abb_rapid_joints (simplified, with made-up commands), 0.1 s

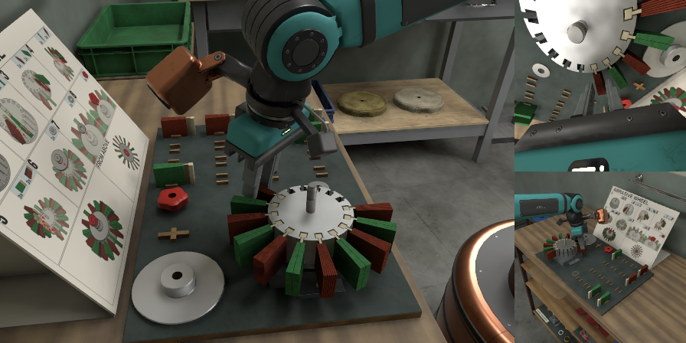R joints -16 10 96 -10 67 57, 765 166 86, 16 -13 -98, 61 79 0, 22. Camera 755 647 441, 2 -82 -57, -100 -1 -1
MoveAbsJ [-16.2,10.5,95.5,-10.4,67.2,57.3], v10, fine, tool0;
g_MoveTo 22.4;

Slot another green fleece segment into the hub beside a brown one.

MoveAbsJ [-16.0,10.2,93.8,-10.1,68.6,55.7], v150, fine, tool0;
